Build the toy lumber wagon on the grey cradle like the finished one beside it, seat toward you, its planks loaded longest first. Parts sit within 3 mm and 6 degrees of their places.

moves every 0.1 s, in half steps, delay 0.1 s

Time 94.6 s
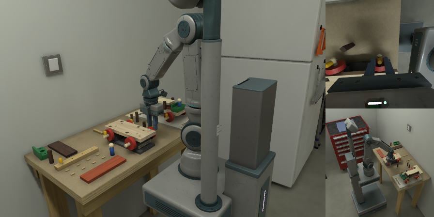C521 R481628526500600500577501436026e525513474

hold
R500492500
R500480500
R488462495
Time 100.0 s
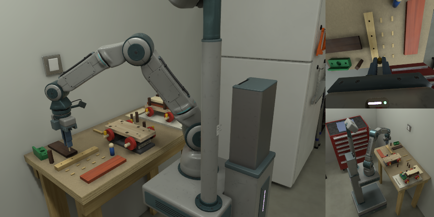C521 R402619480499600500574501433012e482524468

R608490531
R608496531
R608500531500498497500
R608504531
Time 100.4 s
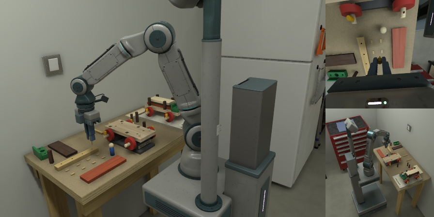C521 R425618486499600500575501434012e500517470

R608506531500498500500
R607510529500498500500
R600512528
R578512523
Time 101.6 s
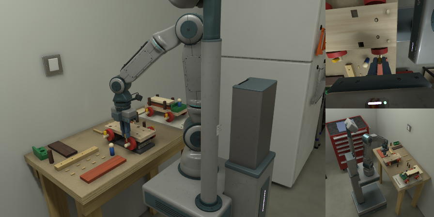C521 R454621494499600500576501435012e523513471

R500510500
R500512500
R500512500
R500510500
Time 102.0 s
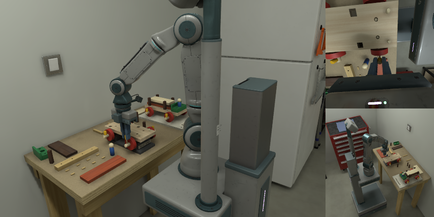C521 R454624494499600500576501435012e521513471

R500510500
R500512500
R500512500
R500512500
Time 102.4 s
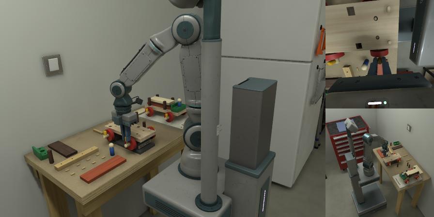C521 R454626494499600500576501435012e520513471

R500512500
R500512500
R500508500
hold
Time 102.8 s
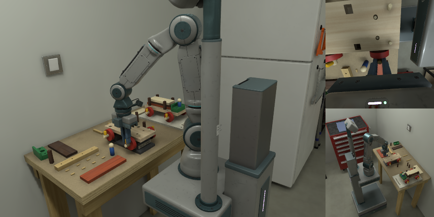C521 R454628494499600500576501435012e518513471

hold
hold
R500500500500500500514
hold
hold
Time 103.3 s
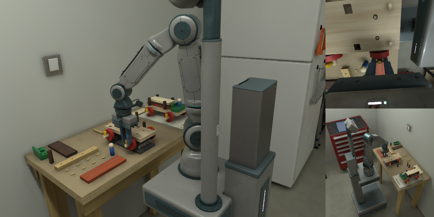C521 R454628494499600500576501435026e518513471

hold
R502494501
R502480501
R502460507500504500500
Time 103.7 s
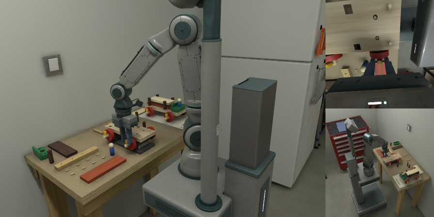C521 R454627494499600500576501435026e519513471

R504438520500510500500
R510434543500522500500
R518446568500536500500
R522468591500546500500
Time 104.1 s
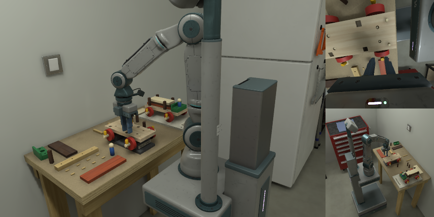C521 R456615502499600500566501425026e527513471

R526488605500552500500
R527506609500556500500
R529520607501556498500
R527528606501554498500
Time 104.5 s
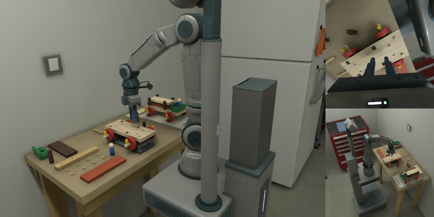C521 R462615523499600500533500405026e521513474

R527534606500554500500
R525536599500550500500e433514534
R523536586500544500500
R517530565501534498500
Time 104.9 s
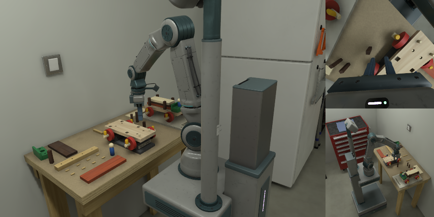C521 R467622543500600499498499400026e508516481

R512522545501524498500
R506512524502512501500
R501504508502504501500
R502500501
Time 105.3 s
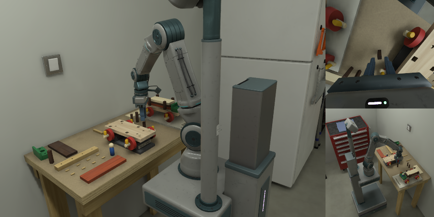C521 R469625550499600500486500401026e504517485

hold
hold
R500512500500500500506
R500524500
R500536500
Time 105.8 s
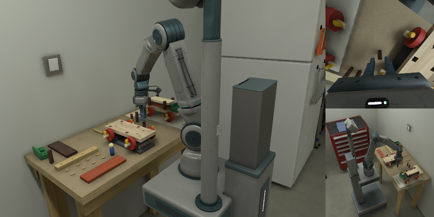C521 R469626550500600500486500401032e502518486

R500538500
R500534500
R500526500
R501514498
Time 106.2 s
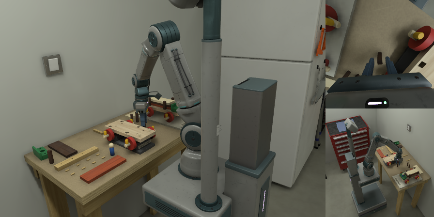C521 R469634550500600500486500401032e498520488

hold
R500500500
hold
R500500500500500500468
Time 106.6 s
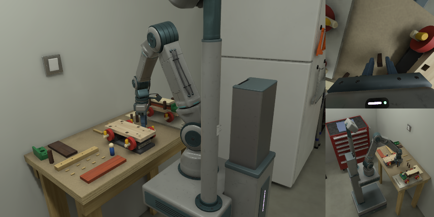C521 R469635550500600500486500401032e498520488

hold
hold
hold
R500498500
R500488500
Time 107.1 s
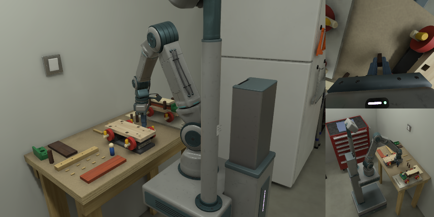C521 R469635550500600500486500401013e498520488

R500472500
R498448496500504500500
R498426487500508500500
R495416472500518500500
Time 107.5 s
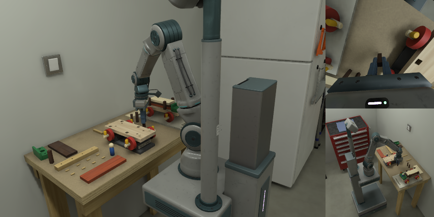C521 R469625549499600500484500401013e504517484

R493418454500530500500
R487436433498544499500
R486460419498554499500
R486486422498552499500
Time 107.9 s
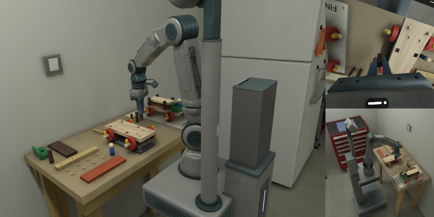C521 R466612536500600501457500410013e518514476

R488502431500546500500
R491510452499532502500
R495510472499520502500
R498506487
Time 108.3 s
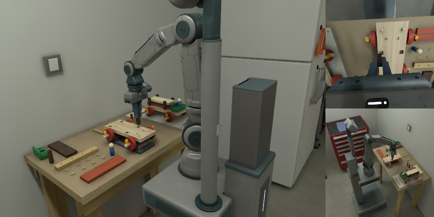C521 R465613525499600500436500423013e523513474

R498502496500504500500
hold
hold
hold
R500504500
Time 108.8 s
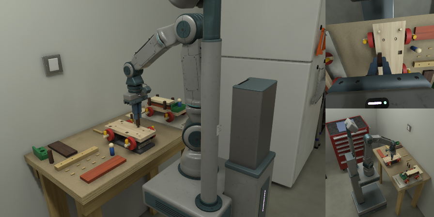C521 R464613525499600500435500424013e523513474

R500508500
R500510500
R500510500
R500510500
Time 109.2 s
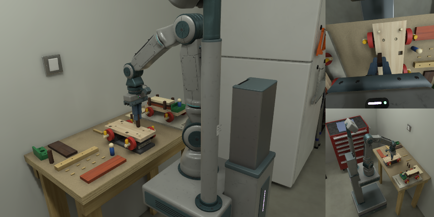C521 R464615525499600500435500424013e522513474

R500510500
R500510500
R500510500
R500510500
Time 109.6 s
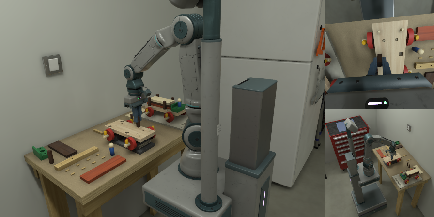C521 R464617525500600500435500424013e521513475

R500508500
hold
R502502501
hold
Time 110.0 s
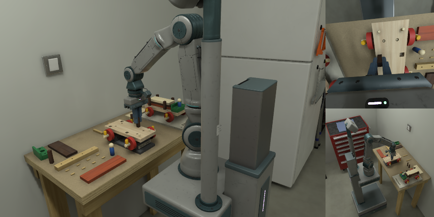C521 R464618525499600500435500424013e520513475

hold
R500502500498500499519
hold
hold
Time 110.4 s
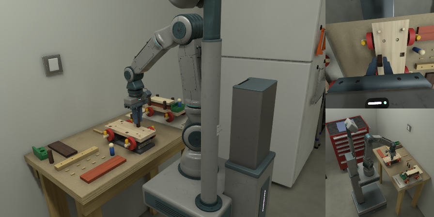C521 R464618525500600499435499424032e520513475

hold
R500498500
R500486500
R500474503502500501500
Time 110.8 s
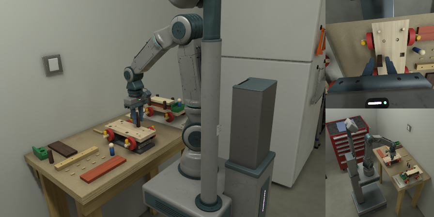C521 R464617525500600499435500424032e520513475

R497458513502504501500
R492452525500510500500
R484462552500520500500
R477482578500528500500
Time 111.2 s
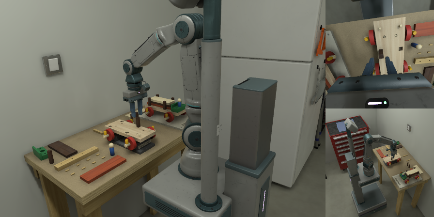C521 R463609530499600500430500429032e521513475

R473502595500534500500
R470518601500536500500
R472530603500536500500e395532544
R472536603500536500500
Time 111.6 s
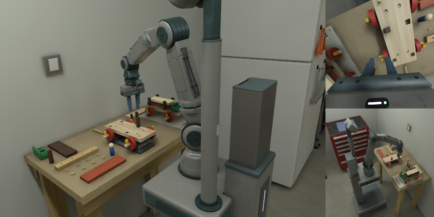C521 R458611550500600499414499449032e501518483

R472540600501536498500
R473544598503536500500
R475544590502532501500
R477542578502528501500
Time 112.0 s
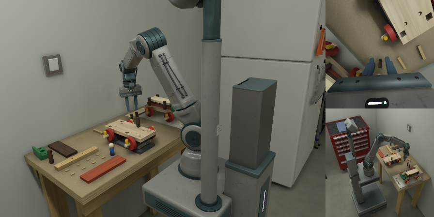C521 R452620570500600500404500471032e484528496

R483532557502520501500
R488522535502512501500
R495508515502506501500
hold
